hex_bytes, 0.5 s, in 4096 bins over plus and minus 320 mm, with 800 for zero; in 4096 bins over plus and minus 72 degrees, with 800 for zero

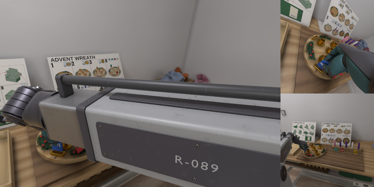R -245 396 410, -1 100 0, 0 0 100, 4, tips 15 39 122, 23 60 122, 6 56 123, -8 28 64, -17 31 56. Base. Camera 493, 4 43 90, 100 -10 0

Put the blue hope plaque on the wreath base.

8007FD8247FE8007F1FFF800800800800800800800800800800800800800800800800800800
